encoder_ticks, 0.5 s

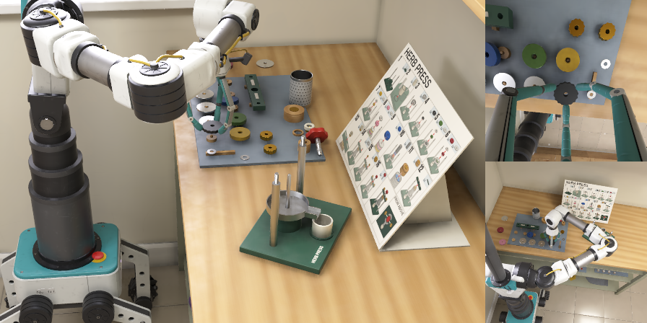R joints 103 59 -91 122 -85 92 -4, 411 -185 53, 0 0 -100, -40 -92 0, 47, tips 0 -30 198, 25 15 199, -26 15 199. Torso joints 269. Base. Camera 272 -1814 1025, 11 83 -55, 99 -12 2
3216,2716,1009,3432,1082,3092,2007,47,0,-30,198,25,15,199,-26,15,199,269,0,0,2048

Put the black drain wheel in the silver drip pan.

3295,2826,1038,3320,1135,3197,1720,32,0,-20,196,12,7,195,-13,8,196,269,0,0,2048
